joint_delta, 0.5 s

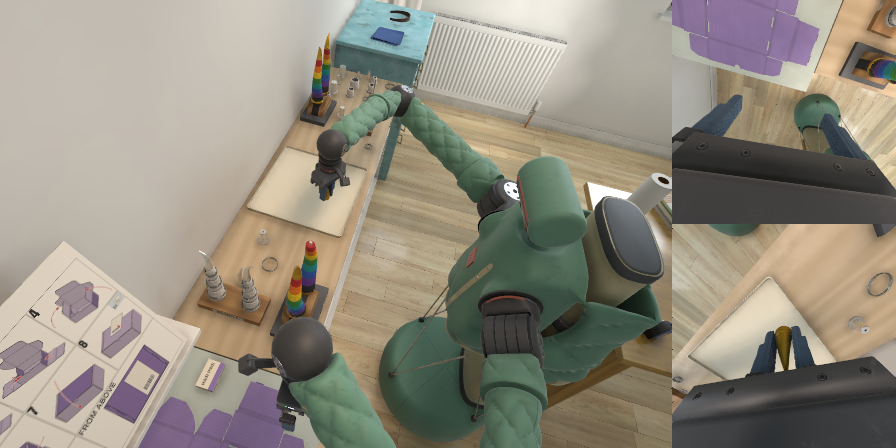R joints 99 45 -81 118 -77 101 -75, 646 -134 187, 0 -1 -100, 51 86 -1, 22. L joints 143 79 -109 113 113 -116 38, 545 524 348, 0 0 -100, 0 -100 0, 110. Torso joints 459. Base. Camera 502 733 1102, 7 -63 -77, -97 -23 10

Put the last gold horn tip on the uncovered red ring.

R577361493430568496917478 L501499501500501500501500 B500500500
